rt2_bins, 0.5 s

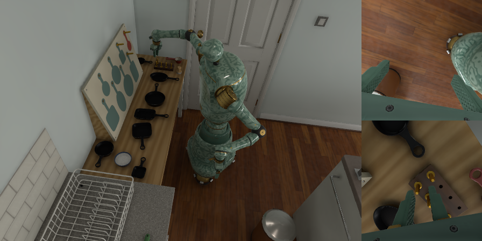R 395 -674 910, 5 -6 -100, -75 -66 1, 25. L 159 456 696, 2 -1 -100, -24 -97 0, 110. Base. Camera 665 1318 2218, -18 -65 -73, -98 22 4

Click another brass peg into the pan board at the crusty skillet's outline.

0 118 116 111 139 135 123 197 128 128 128 128 128 128 0 128 128 128
